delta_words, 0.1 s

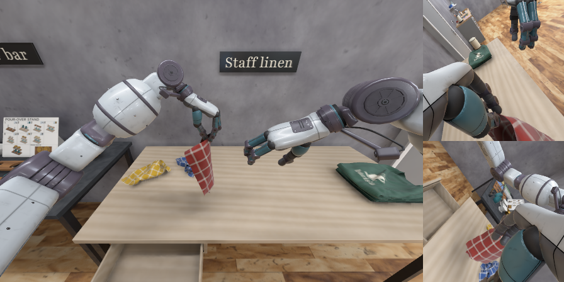R 169 254 348, -14 90 42, -99 -14 -3, 80, tips 21 8 153, 30 108 155, 6 108 155. L -15 253 500, 4 100 0, -100 4 -2, 0, tips 22 -52 152, 31 -69 155, 6 -65 153. Base. Head 0 29. Camera 1474, 0 48 88, 100 0 0

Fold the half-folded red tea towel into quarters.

R right 0 tipaway 0 open 1t500500500i500499500m500500500 L right 1 ccw 3 tipright 2t504467484i497527487m501509496 B500500500
